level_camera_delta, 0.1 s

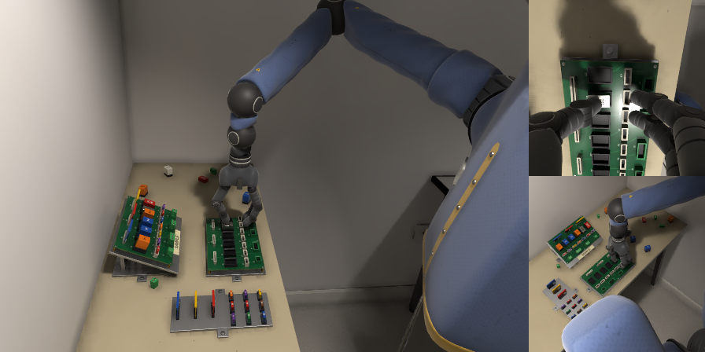R -32 685 1014, -1 100 0, 99 1 10, 37, tips 0 -32 179, 15 27 178, -15 28 178. Base. Camera 748, 3 47 88, 100 -7 0

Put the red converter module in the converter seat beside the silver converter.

R500498500500500500497t500503498i500499500m500500500 B500500500
